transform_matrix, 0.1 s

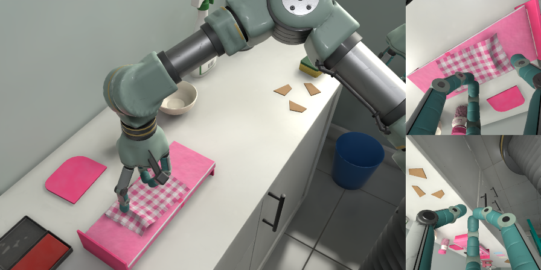R 427 120 967, 0 31 -95, -97 25 8, 8, tips 0 -21 147, 7 3 146, -7 3 146. L 283 675 926, 0 0 -100, -71 70 0, 41, tips 0 70 147, 7 -3 146, -7 -3 146. Camera -219 665 1593, 66 -13 -74, -19 -98 0
right matrix: -0.258 -0.966 0.002 0.427 -0.918 0.245 0.312 0.120 -0.302 0.078 -0.950 0.967; gripper: 0.008; thumb: 0.000 -0.021 0.147; index: 0.007 0.003 0.146; middle: -0.007 0.003 0.146
left matrix: -0.702 -0.712 -0.004 0.283 -0.712 0.702 0.003 0.675 0.001 0.005 -1.000 0.926; gripper: 0.041; thumb: 0.000 0.070 0.147; index: 0.007 -0.003 0.146; middle: -0.007 -0.003 0.146

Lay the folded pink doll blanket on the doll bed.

right matrix: -0.257 -0.966 0.002 0.427 -0.918 0.245 0.312 0.119 -0.302 0.078 -0.950 0.967; thumb: 0.000 -0.020 0.147; index: 0.011 0.006 0.146; middle: -0.011 0.006 0.146
left matrix: -0.703 -0.712 -0.004 0.281 -0.712 0.703 0.002 0.672 0.001 0.005 -1.000 0.930; gripper: 0.040; thumb: 0.000 0.060 0.147; index: 0.012 -0.007 0.146; middle: -0.012 -0.007 0.146
